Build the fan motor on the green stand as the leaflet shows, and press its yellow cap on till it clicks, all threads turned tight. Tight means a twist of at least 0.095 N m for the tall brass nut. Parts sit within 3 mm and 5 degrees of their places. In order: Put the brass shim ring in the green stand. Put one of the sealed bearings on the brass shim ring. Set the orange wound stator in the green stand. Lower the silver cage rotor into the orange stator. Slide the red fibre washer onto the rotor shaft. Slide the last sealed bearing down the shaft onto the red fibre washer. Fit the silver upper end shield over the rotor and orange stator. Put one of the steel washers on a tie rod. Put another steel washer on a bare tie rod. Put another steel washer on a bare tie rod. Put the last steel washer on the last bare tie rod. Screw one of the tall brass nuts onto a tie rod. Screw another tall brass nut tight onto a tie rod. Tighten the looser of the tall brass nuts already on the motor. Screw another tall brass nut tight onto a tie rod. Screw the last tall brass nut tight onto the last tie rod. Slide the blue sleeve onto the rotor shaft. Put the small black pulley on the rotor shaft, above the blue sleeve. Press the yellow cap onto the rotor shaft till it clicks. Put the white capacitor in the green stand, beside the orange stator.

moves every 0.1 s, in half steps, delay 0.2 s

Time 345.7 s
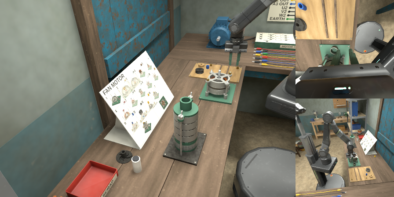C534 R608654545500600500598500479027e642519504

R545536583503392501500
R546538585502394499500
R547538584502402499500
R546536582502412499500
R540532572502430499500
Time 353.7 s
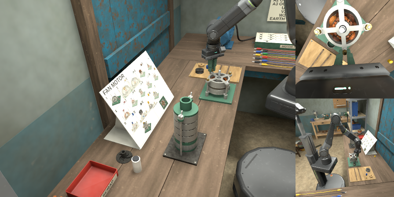C534 R575655534500600500407500464013e624526501

R503504501500532500500
R503504501500568500500
R502504499500592500500
R502504499500606500500
R502504499500612500500
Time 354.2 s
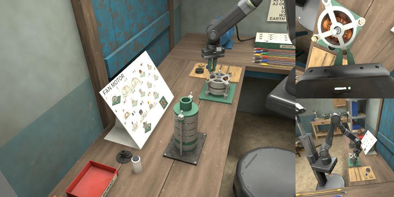C534 R575655534500600500400500495013e624526501

R502504499500614500500
R502504499500614500500
R502504499500612500500
R500504500500612500500
R500504500500614500500
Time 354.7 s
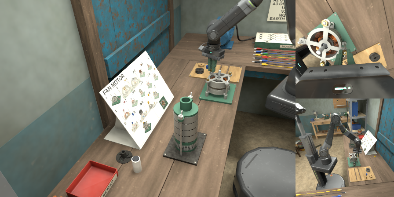C534 R575655534500600500444500583013e624526501

R500504500500614500500
R500504500500614500500
R500504500500614500500
R500504500500612500500
R500504500500612500500
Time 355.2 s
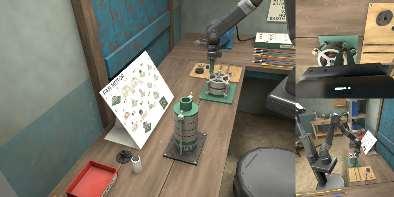C534 R575656534500600500543500590013e624526501

R500504500500614500500
R500504500500614500500
R501504502500612500500
R501504502500612500500
R501504502500614500500
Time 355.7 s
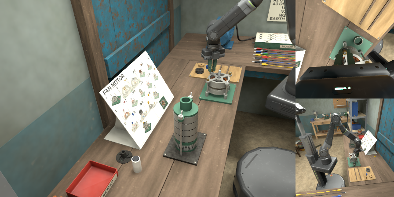C534 R575656534500600500600500509013e624526501

R501504502500614500500
R501504502500614500500
R501504502500614500500
R501504502500612500500
R501504502500600500500
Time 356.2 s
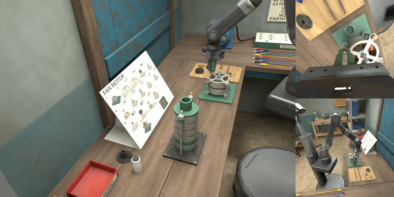C534 R575656534500600500558500419013e624526501

R501504502500582500500
R503502501500550500500
hold
hold
hold
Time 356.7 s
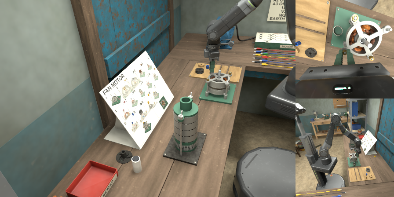C534 R575656534500600500492500400013e624526502

R503502501500500500510
R501502502500500500508
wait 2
R502500499500480500500
R503500498500446500500
R502498499500416500500
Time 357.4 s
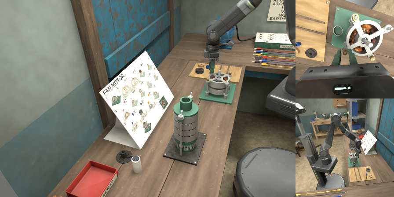C534 R575656534500600500492500400023e624526502

R502498499500398500500
R502498499500390500500
R503500501500388500500
R503500501500388500500
R503500501500388500500
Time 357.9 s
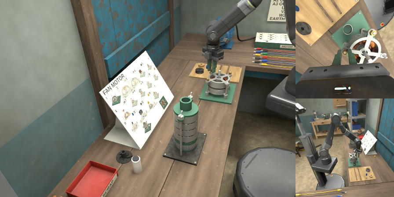C534 R575656534500600500563500423021e624526501

R502498499500388500500
R502498499500388500500
R502498499500388500500
R503498501500388500500
R503500501500388500500
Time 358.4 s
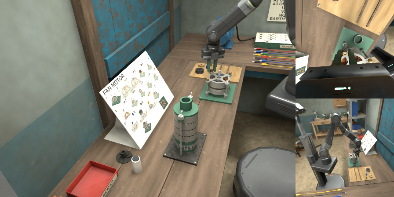C534 R575656534500600501599500515021e624526501

R503500501500388500500
R502500499500388500500
R502498499500388500500
R502498499500388500500
R502498499500388500500
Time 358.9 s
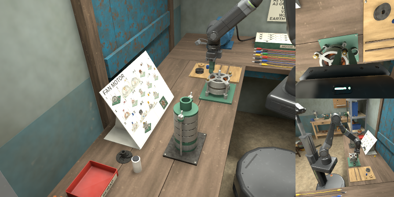C534 R575656534500600500537500593021e624526502

R502498499500388500500
R502500499500388500500
R503500501500388500500
R503498501500388500500
R502498499500388500500
